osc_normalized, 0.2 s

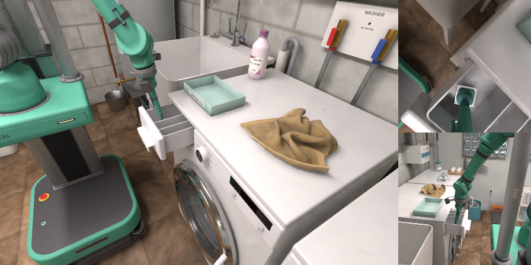R 260 417 760, 8 15 -99, 57 80 17, 0. Camera 874 220 1237, -67 39 -63, 49 87 1

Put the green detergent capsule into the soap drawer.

[0.001, -0.003, -0.009, 0.000, 0.000, 0.000, -1.00]
